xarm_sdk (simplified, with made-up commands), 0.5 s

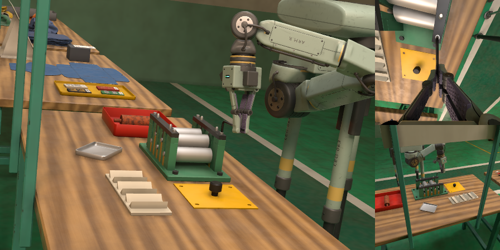R 501 227 152, -1 19 -98, -99 -12 -2, 4. Base. Camera 1220 1562 474, -39 -90 -22, -92 37 13
arm.set_servo_cartesian([500.5, 226.7, 152.1, -179.0, 10.9, -82.6])
arm.set_gripper_position(25)
base.move(0.0, 0.0, 0.0)

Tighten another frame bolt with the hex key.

arm.set_servo_cartesian([493.7, 225.7, 151.8, -178.9, 10.8, -76.7])
arm.set_gripper_position(0)
base.move(0.1, 0.1, 0.0)
